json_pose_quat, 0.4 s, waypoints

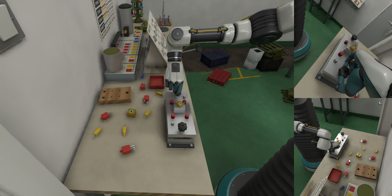R 404 -490 83, 1 0 -100, 37 93 0, 15, tips 19 26 106, 18 67 107, 6 45 63, -10 43 56, -22 41 51. Base. Camera 696 -2 550, -22 -71 -67, -94 33 -4
{"arm": {"position": [0.404, -0.490, 0.083], "rotation": [0.004, 0.187, 0.982, -0.002], "gripper": 0.015, "thumb": [0.019, 0.026, 0.106], "index": [0.018, 0.067, 0.107], "middle": [0.006, 0.045, 0.063], "ring": [-0.010, 0.043, 0.056], "little": [-0.022, 0.041, 0.051]}, "base": [0.000, 0.000, 0.000]}

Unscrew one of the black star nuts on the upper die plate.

{"arm": {"position": [0.406, -0.491, 0.083], "rotation": [-0.002, 0.301, 0.954, -0.002], "gripper": 0.023, "thumb": [0.019, 0.019, 0.107], "index": [0.018, 0.072, 0.108], "little": [-0.021, 0.041, 0.051]}, "base": [0.000, 0.000, -0.001]}
